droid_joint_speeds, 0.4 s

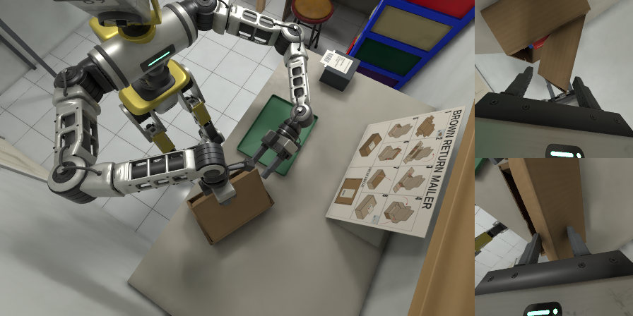R joints 101 28 -91 86 -89 92 -19, 514 -115 1021, 15 -3 -99, 96 -22 15, 49. L joints 74 40 -80 83 -37 44 63, 528 20 1005, 9 -94 -32, 74 -15 65, 76. Torso joints 393. Base. Camera 646 -188 1702, -25 25 -94, 68 74 1

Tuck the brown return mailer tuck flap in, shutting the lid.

[-0.01, 0.13, -0.10, 0.48, -0.37, -0.19, 0.32, 0.56, 0.07, 0.24, 0.07, 0.01, 0.03, 0.27, -0.06, 0.31, 0.000, 0.000, 0.000, 0.000]
